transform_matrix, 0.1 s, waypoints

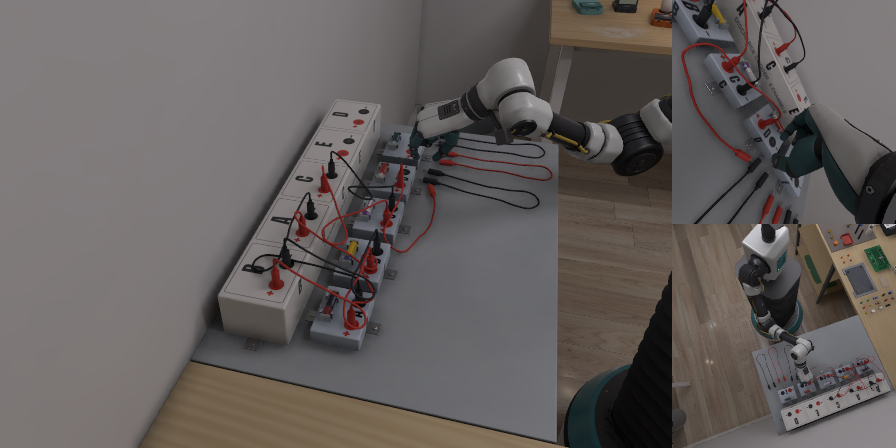R 548 -434 906, 2 -35 -94, 95 -27 12, 13, tips 15 27 124, 15 66 125, 7 44 74, -10 41 66, -22 39 59. Base. Camera 1049 501 1576, -24 -74 -63, -95 33 -2
matrix: 0.297 0.955 0.021 0.548 0.896 -0.271 -0.352 -0.434 -0.331 0.123 -0.936 0.906; gripper: 0.013; thumb: 0.015 0.027 0.124; index: 0.015 0.066 0.125; middle: 0.007 0.044 0.074; ring: -0.010 0.041 0.066; little: -0.022 0.039 0.059
base: 0.000 0.000 0.000

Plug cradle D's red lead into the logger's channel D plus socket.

matrix: 0.192 0.968 -0.162 0.538 0.706 -0.251 -0.663 -0.415 -0.682 0.013 -0.731 0.876; gripper: 0.014; thumb: 0.015 0.026 0.124; ring: -0.010 0.040 0.065
